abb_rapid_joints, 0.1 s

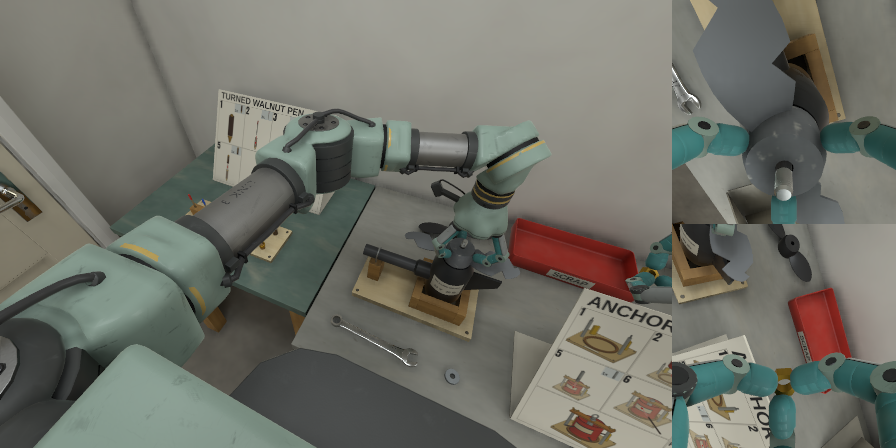R joints 107 70 -101 134 -130 72 -86, 481 -261 343, 57 24 -78, 64 -73 24, 11, tips 0 -14 132, 13 6 133, -12 6 132. L joints 84 3 -89 71 -130 108 45, 539 -44 202, 0 0 -100, 98 19 0, 50, tips 0 35 137, 29 -17 135, -26 -15 133. Torso joints 484. Base. Head 25 48. Camera 98 31 697, 60 28 -75, 42 -91 0
T_ROB_R: MoveAbsJ [107.1,70.1,-101.0,133.7,-129.8,72.1,-85.8], vmax, fine, tool0;
T_ROB_R: g_MoveTo 11.5;
T_ROB_R: Set_thumb [0.0,-13.6,131.9];
T_ROB_R: Set_index [12.5,6.4,132.6];
T_ROB_R: Set_middle [-12.3,5.8,131.7];
T_ROB_L: MoveAbsJ [83.8,3.0,-89.0,71.4,-130.4,107.6,44.9], vmax, fine, tool0;
T_ROB_L: g_MoveTo 50.3;
T_ROB_L: Set_thumb [0.0,35.2,137.3];
T_ROB_L: Set_index [29.4,-16.9,135.1];
T_ROB_L: Set_middle [-26.2,-15.2,133.1];
Set_torso [483.6];
Set_base [0.0,0.0,0.0];
Set_head [25.0,48.0];

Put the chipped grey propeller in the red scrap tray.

T_ROB_R: g_MoveTo 0.0;
T_ROB_R: Set_thumb [0.0,-9.1,128.5];
T_ROB_R: Set_index [7.6,3.2,128.8];
T_ROB_R: Set_middle [-8.2,3.2,128.7];
T_ROB_L: g_MoveTo 32.1;
T_ROB_L: Set_thumb [0.0,23.2,133.3];
T_ROB_L: Set_index [12.4,-6.9,125.1];
T_ROB_L: Set_middle [-13.2,-7.2,125.1];
Set_head [24.9,48.0];
